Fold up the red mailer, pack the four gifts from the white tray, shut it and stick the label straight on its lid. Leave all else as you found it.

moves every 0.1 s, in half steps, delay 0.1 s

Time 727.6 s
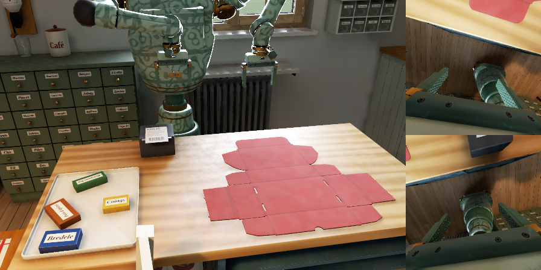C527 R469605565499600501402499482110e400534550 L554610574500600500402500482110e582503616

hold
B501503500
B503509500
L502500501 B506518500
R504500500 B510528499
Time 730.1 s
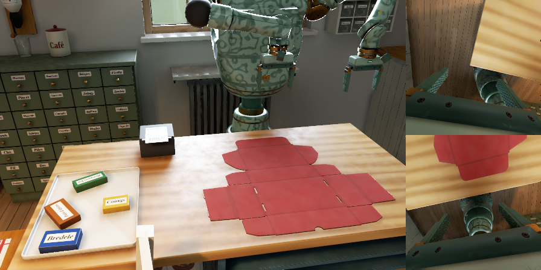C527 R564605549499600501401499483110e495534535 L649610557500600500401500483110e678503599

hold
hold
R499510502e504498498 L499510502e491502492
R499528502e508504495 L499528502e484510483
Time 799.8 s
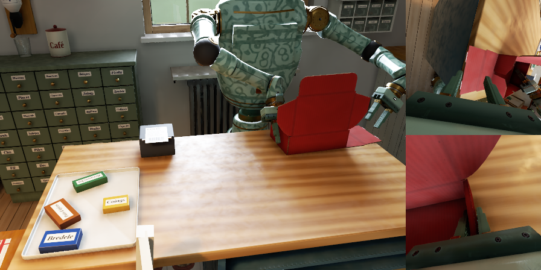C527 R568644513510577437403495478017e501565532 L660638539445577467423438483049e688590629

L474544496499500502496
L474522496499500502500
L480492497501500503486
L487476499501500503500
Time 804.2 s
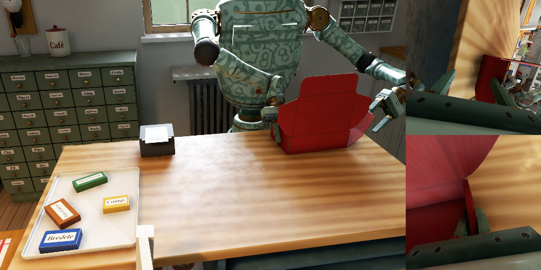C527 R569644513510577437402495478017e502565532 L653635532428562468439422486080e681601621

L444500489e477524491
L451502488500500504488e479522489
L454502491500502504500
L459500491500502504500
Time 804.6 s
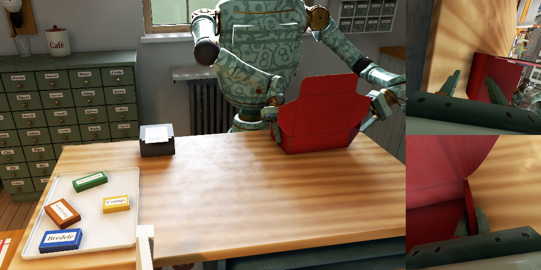C527 R568644513510577437403495478017e502565532 L639635529425558468443419487059e676606619

L463496491500500500500
L468490494500498493500
L473486495501498487500
L474482496499498486500
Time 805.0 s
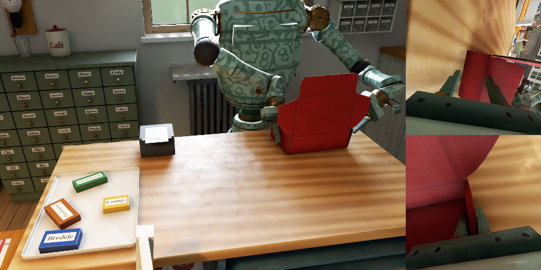C527 R568644513510577437403495478017e502565532 L632633527427560467441421486058e675606617

L474482493499498486500
L471484494501498484500
L468492494502498478500
L470498496503496472500
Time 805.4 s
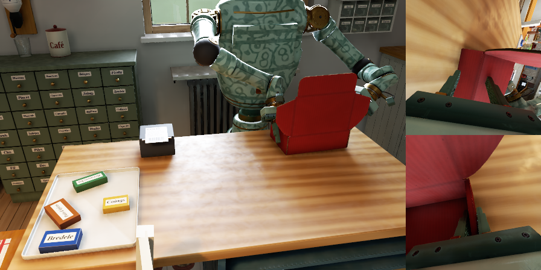C527 R568644513510577437403495478017e501565532 L626630526436569466431429485058e676605613

L475508494503496464500
L482518496504498455496e487496457
L490524496505498454500e483498455
L498526499506496457493e484498457
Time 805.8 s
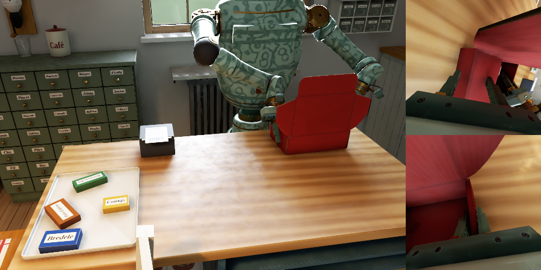C527 R568644513510577437403495478017e501565532 L621632525460586468414452481054e674603604

L503526499504496460500
L506526499498498461486
L509524496490498463500
L512520496479496469490
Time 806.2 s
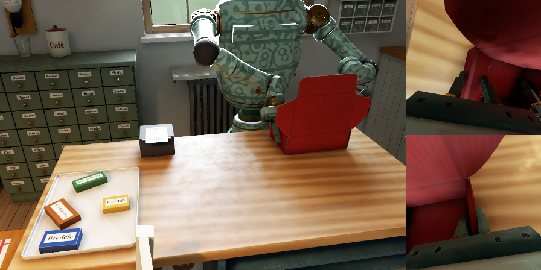C527 R568644513510577437403495478017e501565532 L622637525485594468405477479034e671603599

L516514493472496473489
R500506500497500501507 L516508493467496477491
R501500498 L519506493468498476500
R501490494 L525506494473498472490
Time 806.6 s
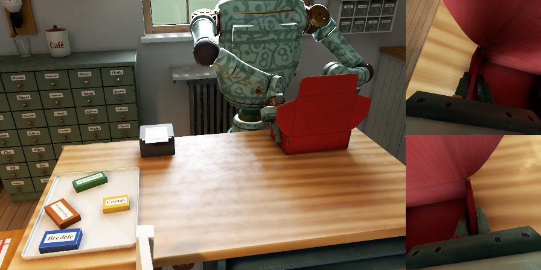C527 R568644513510577437403495478017e502565532 L624640524505586450403494479021e669607602

R502488492 L521506496481498477490
L515508498494498487490
L513510498500498493500
hold
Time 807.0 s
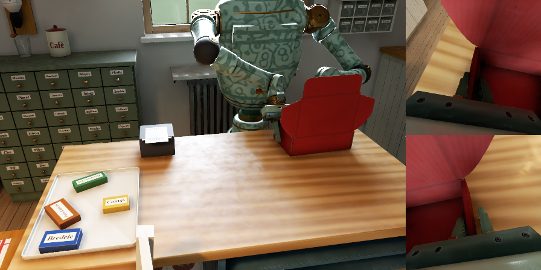C527 R569642512510577436403495478024e502564532 L626639523516576437402502479020e669609606

hold
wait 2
R503498502500502500500 L509502501
R509498505 L509494501501500494500
L507492500
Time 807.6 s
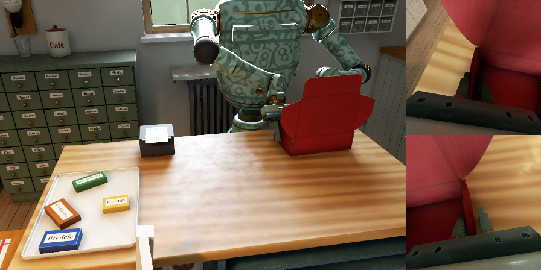C527 R569642512510576436402495479024e502564532 L626639523516576437402502479019e669609606

R502500501
hold
hold
hold
L500502500502500497490
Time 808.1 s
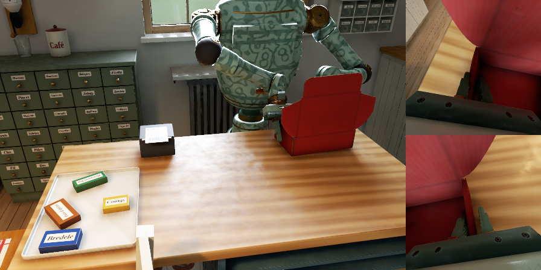C527 R570642513510576436402495479024e503565532 L627638523516576437402503479018e670608606

R501498503
hold
R499500502
hold
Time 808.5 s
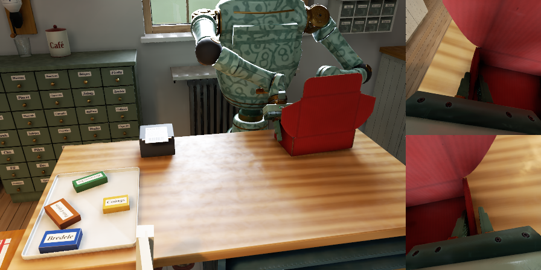C527 R570642513510576436402495479024e503564532 L627638523516576437402503479016e670608606

hold
hold
hold
hold
L500508500500500496511
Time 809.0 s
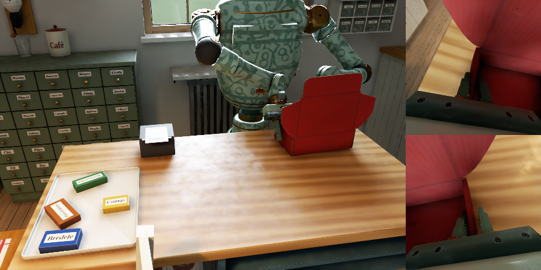C527 R570642513510576436402495479024e503565532 L627638523516576437402503479016e670608606

L500516500
L500514500
L502508501502500497500
L502504501
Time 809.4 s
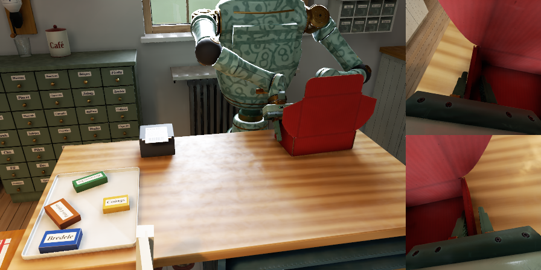C527 R570642513510576436402495479024e503565532 L627641523517576437402504479027e669609607

L500502500
hold
hold
L502506501500500500497
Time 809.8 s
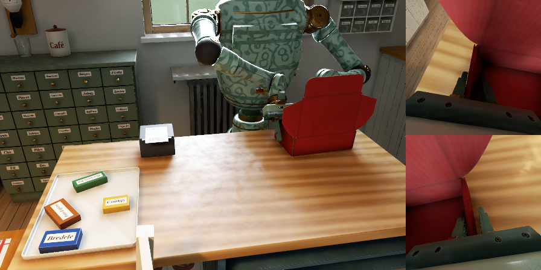C527 R570642513510576436402495479024e503565532 L627641523517577438402505479027e669609606

L503512502500500500490
L506508501
L508506502501498498490
L508506502502498497490
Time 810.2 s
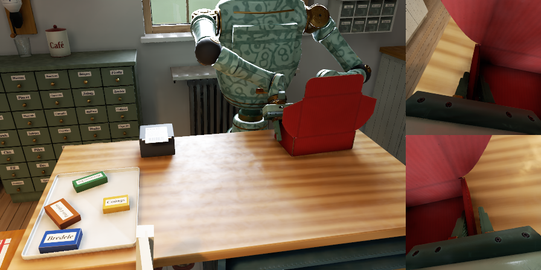C527 R570642513510576436402495479024e503565532 L627642523516576437402504479021e670609607

L506506501502500497491
L504506500502500497492
L504506500503498495494
L503506499502498497495
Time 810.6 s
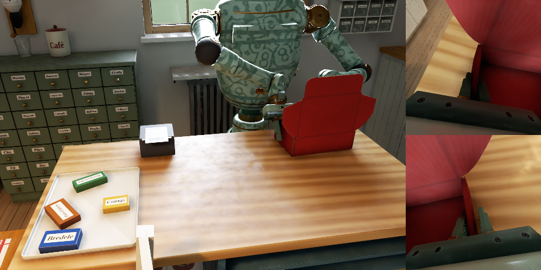C527 R570642513510576436402495479024e503565532 L628642523516576437402503479010e670609608

L500504500502500497495
L500504500502500497497
L500506500
L500510500
L500518500
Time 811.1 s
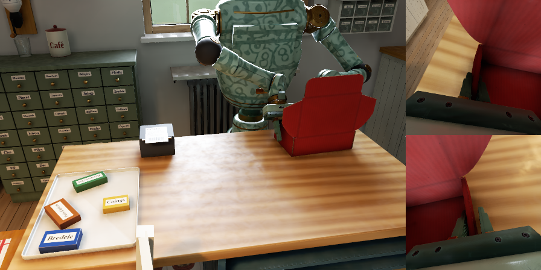C527 R570642513510576436402495479024e503565532 L628642523516576438402503478009e670609608

L500526500
L500526500502500497508
hold
L501516498499500497508
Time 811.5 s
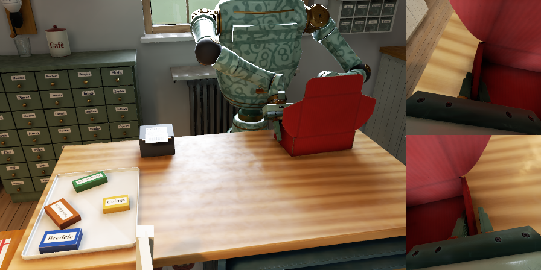C527 R570642513510576436402495479024e503565532 L628644524517577439402504479010e670609608

L501514498
hold
L501516498
L501520498
L501524498
